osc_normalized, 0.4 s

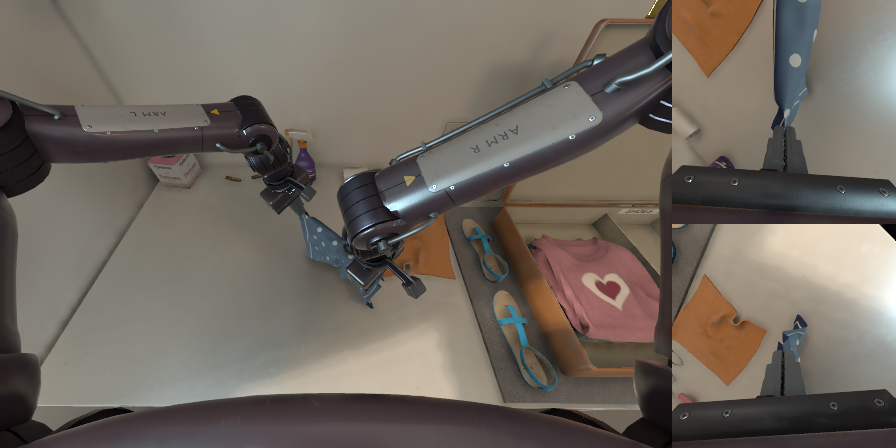R 385 -88 223, 17 -17 -97, -68 69 -24, 2. L 571 98 224, 17 -17 -97, -68 69 -24, 1. Base. Head 0 52. Camera 132 1 725, 62 0 -79, 0 -100 0

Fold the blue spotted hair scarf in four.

[-0.094, 0.097, -0.124, 0.010, 0.014, 0.001, 1.00, -0.089, 0.090, -0.125, 0.019, 0.023, 0.005, 1.00, 0.000, 0.000, 0.000, 0.000, 0.000]
